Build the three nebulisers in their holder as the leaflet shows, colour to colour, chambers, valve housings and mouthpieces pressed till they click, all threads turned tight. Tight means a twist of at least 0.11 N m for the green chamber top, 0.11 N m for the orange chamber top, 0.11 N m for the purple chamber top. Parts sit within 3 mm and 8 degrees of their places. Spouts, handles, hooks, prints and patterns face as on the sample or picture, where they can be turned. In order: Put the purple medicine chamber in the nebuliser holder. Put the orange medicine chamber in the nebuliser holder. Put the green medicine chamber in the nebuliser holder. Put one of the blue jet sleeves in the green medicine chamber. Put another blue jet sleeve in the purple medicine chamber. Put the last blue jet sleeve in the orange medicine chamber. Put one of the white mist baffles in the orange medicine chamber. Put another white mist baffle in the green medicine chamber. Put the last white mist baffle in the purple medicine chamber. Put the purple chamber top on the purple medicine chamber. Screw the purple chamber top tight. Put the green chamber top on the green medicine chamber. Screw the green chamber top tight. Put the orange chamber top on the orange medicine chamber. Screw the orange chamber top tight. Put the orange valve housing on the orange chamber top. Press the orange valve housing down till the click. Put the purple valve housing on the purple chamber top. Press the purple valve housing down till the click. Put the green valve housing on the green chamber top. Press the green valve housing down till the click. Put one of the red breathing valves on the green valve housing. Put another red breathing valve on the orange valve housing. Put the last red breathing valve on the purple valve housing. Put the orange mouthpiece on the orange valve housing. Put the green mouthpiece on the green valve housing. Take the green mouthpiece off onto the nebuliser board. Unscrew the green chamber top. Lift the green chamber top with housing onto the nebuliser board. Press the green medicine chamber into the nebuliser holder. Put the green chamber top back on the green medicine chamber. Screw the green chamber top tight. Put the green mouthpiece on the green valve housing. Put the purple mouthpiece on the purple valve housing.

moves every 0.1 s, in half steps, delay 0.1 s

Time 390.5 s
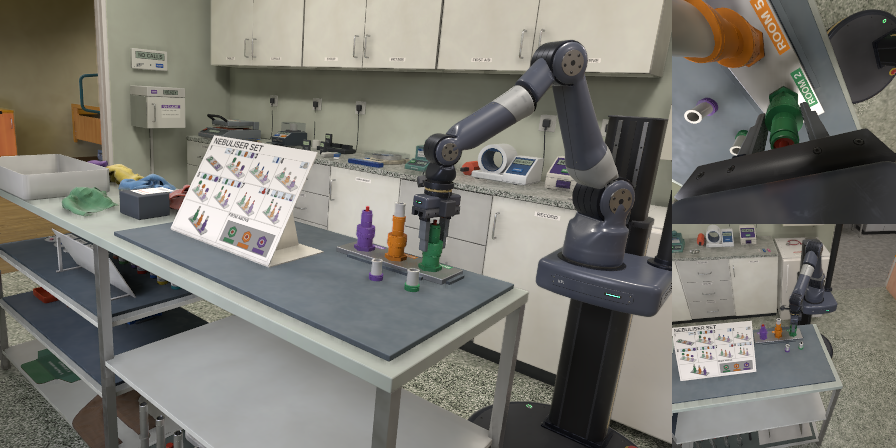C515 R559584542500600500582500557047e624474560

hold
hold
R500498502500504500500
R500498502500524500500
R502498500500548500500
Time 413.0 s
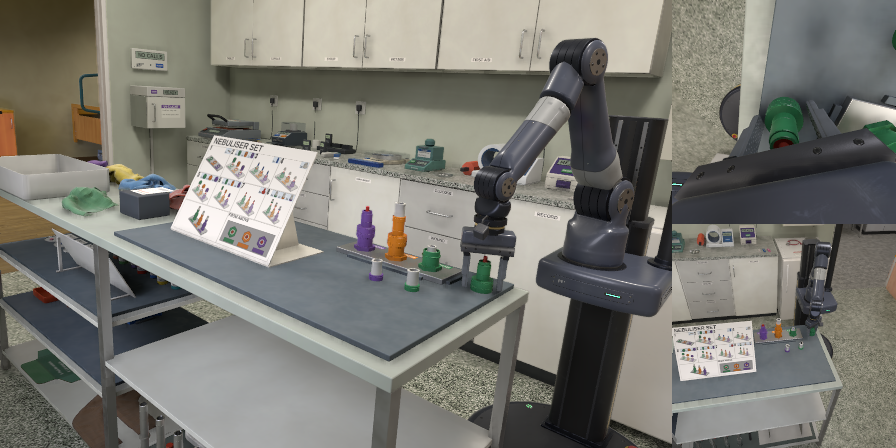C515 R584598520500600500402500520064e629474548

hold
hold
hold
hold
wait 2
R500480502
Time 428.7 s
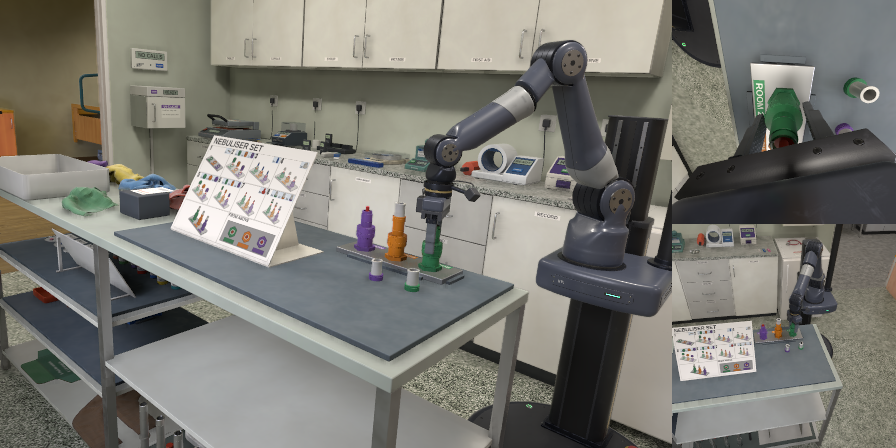C515 R559584543500600500470500405054e623474560

R500498500500464500500
hold
hold
R502500502
R502500502500500500497
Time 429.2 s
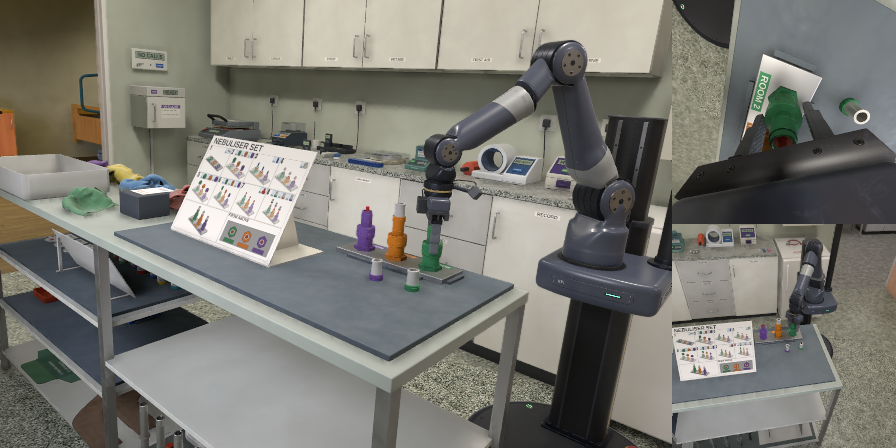C515 R559584542500600500492500400054e623474560

R502498502500500500496
hold
R502500500500500500497
hold
R500500500500500500497
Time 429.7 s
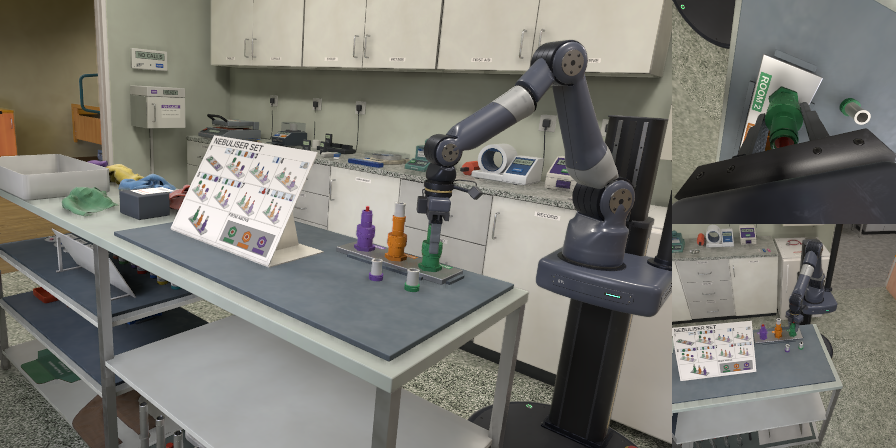C515 R559584543500600500492500400047e623474560

hold
hold
R500498500498500500496
R500498500498500500509
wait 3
R500498500500500500500
hold
hold
R500500502500524500500
R500500502500552500500
R500500500500578500500
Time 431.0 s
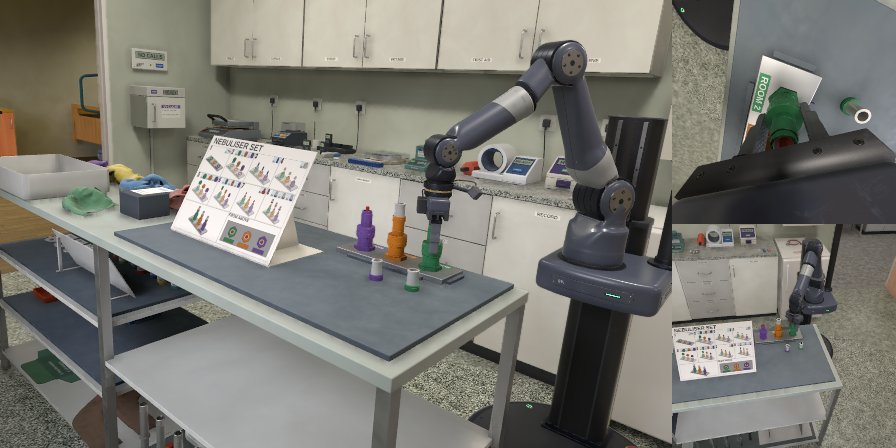C515 R559584542500600500485500401047e623474560

R500500500500596500500
R500500500500602500500
R500500502500604500500
R500500502500606500500
R500500502502606500500
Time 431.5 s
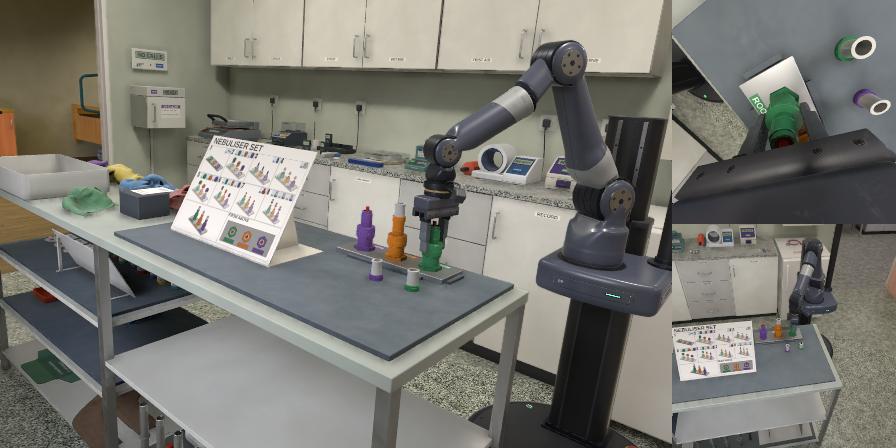C515 R559584542500600499415500447047e623474560

R500500502502606500500
R500500500500604500500
R500500500500604500500
R500500500500604500500
R500500500500606500500
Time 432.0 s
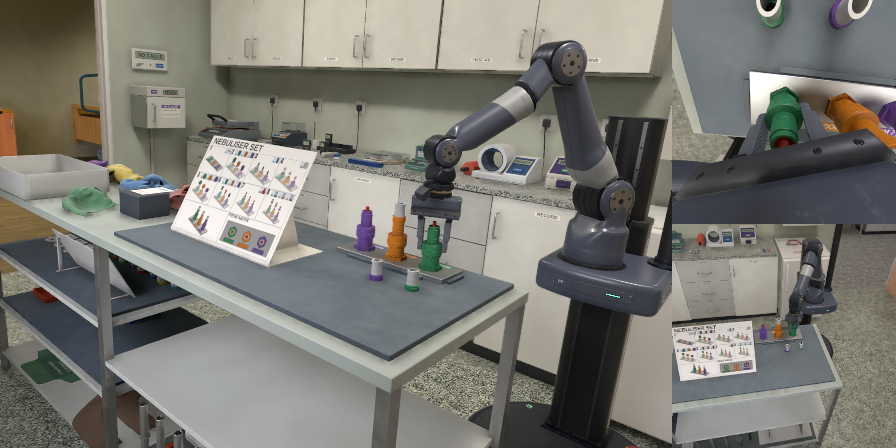C515 R559585542500600500409500541047e623474560

R500500500500606500500
R500500500500606500500
R500500500500606500500
R500500500500606500500
R500500500500608500500
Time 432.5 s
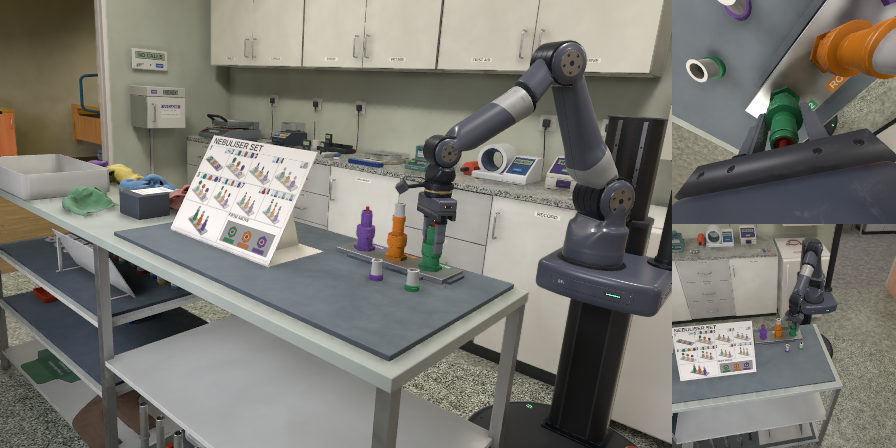C515 R559585542500600500484500599047e623474560

R500500500500604500500
R500500500500606500500
R500500500500604500500
R500500500500606500500
R500500500500604500500
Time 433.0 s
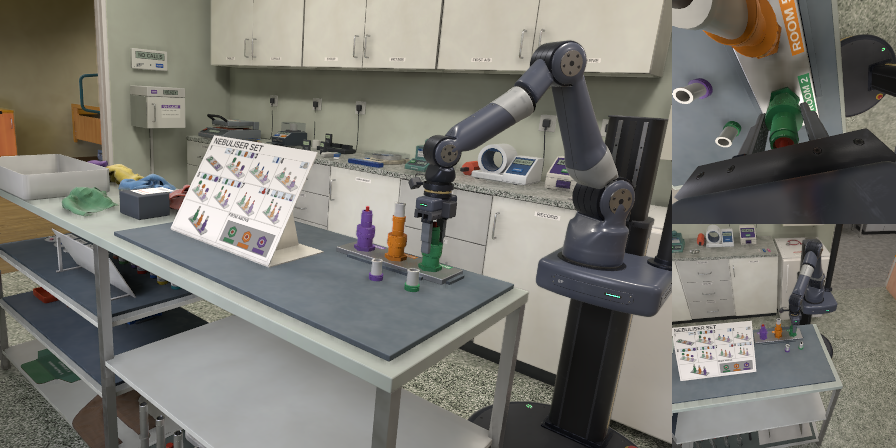C515 R559585542500600499574500567047e623475560

R500500500502604500500
R500500500502604500500
R500500500500608500500
R500500500500604500500
R500500500500602500500
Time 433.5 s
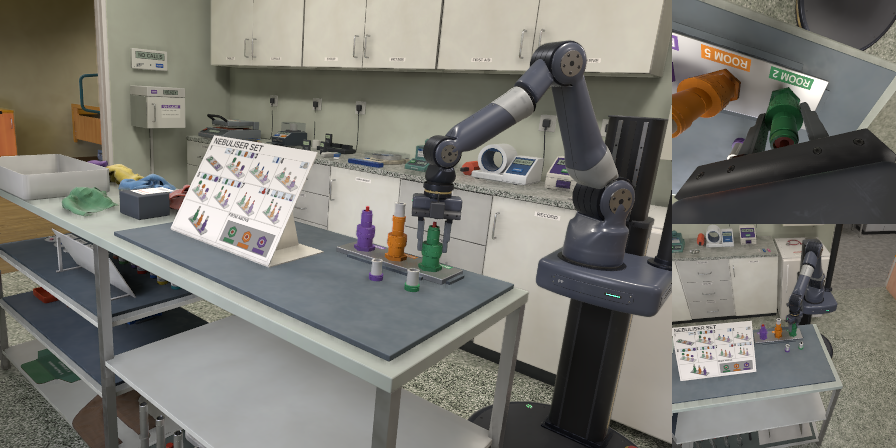C515 R559585543500600500597500476047e623475560

R500500500500586500500
R500500500500564500500
R500500500500540500500
R500500500500520500510
R500500500500506500507
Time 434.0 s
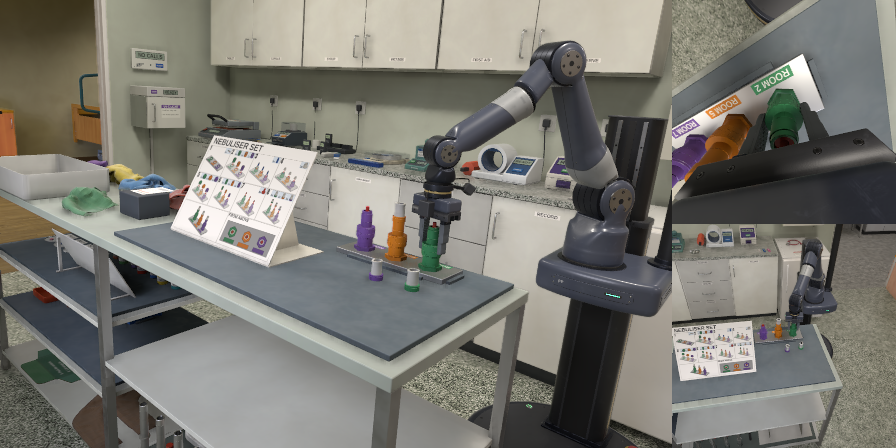C515 R559585543500600500561499420047e623475560

hold
hold
R502498502500496500500
R502498502500478500500
R502498500500452502500
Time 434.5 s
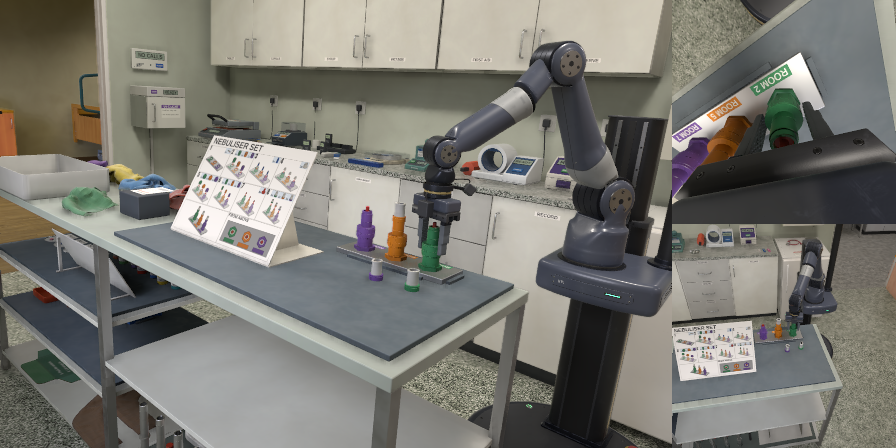C515 R559585542500600500557499418054e623475560

R500498500500426500500
R500498500500408500500
R500500502500402500500
R502500500500398500500
R502500500500396500500
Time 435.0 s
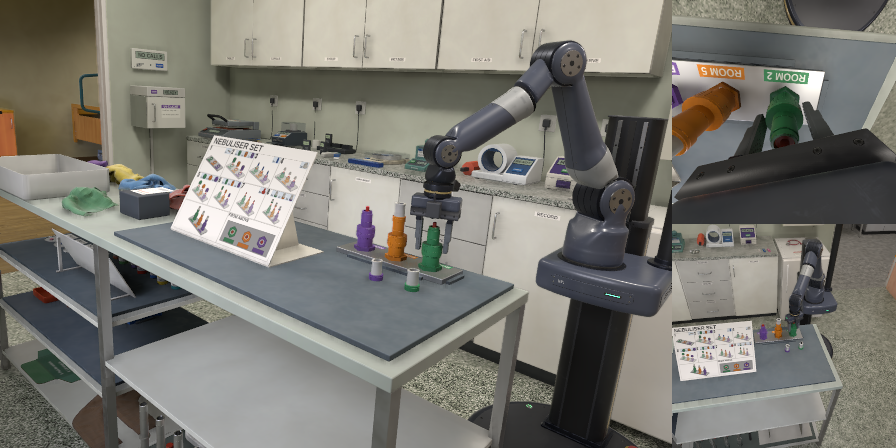C515 R559585542500600500596500473054e623475560

R502500500498398500500
R500498502500400500500
R500498502500400500500
R502498500500398500500
R502500500500396500500
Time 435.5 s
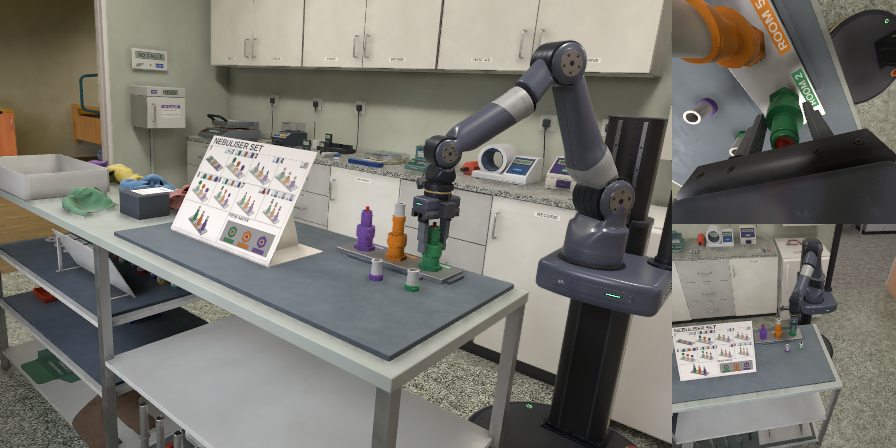C515 R559585542500600500577500563054e623474560

R502500500500396500500
R500500500500398498500
R500498502500400500500
R500500502500398500500
R502498500500398500500
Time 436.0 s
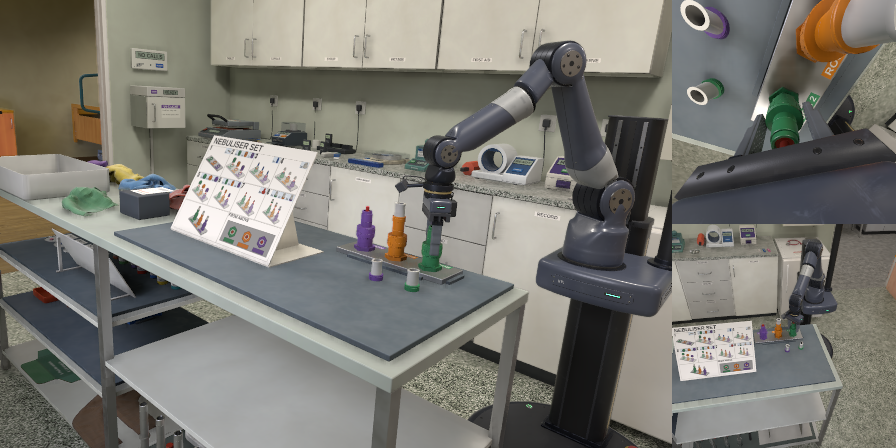C515 R559585542500600500502500600054e623475560

R502500500500398500500
R502498500500398500500
R500500502500402500500
R500500500500418500500
R500500500500438500500
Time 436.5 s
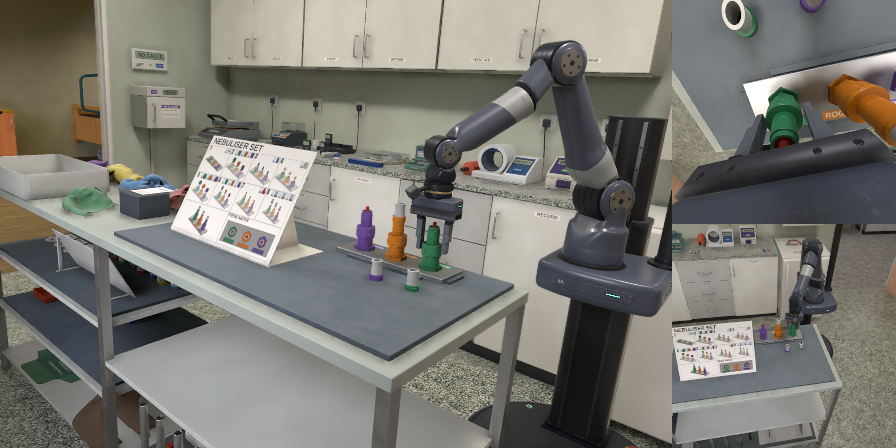C515 R559585542500600500420500560054e623474560

R502498500500466500500
hold
hold
hold
R500500502500500500497
R500500502500500500496
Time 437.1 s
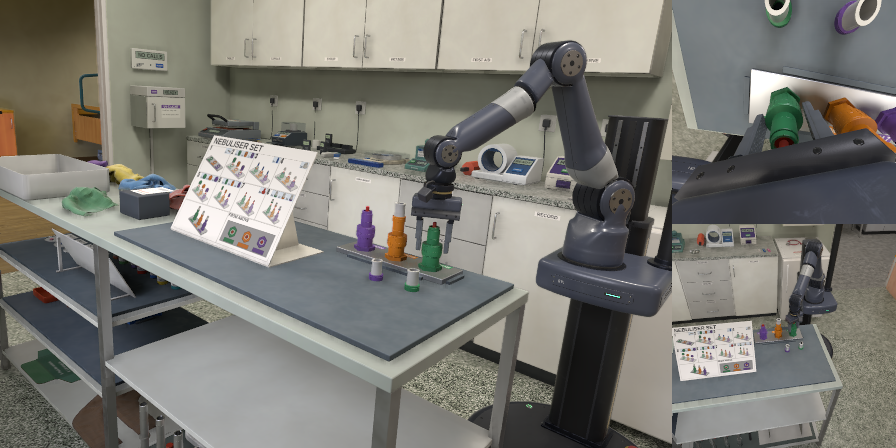C515 R559585542500600500403500525054e623474560

hold
hold
R502498500
hold
R502498500500500500497
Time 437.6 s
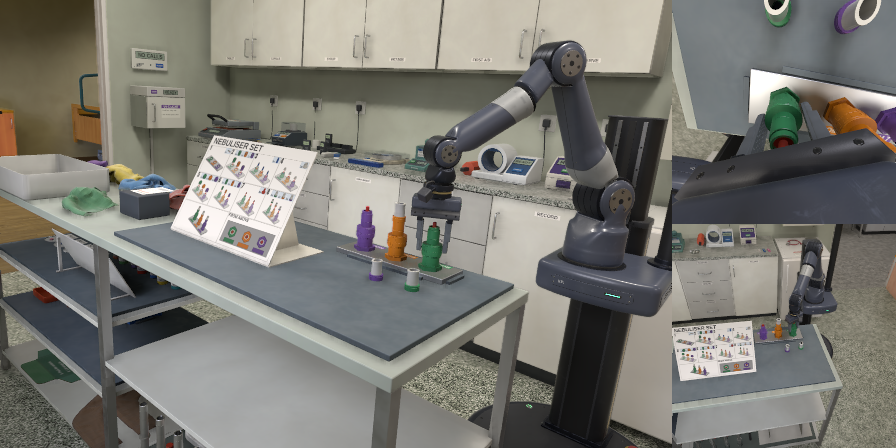C515 R559585543500600500403500525050e623475560

hold
hold
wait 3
R500500500500522500497
R500500500500548500500
R500500500500574500500
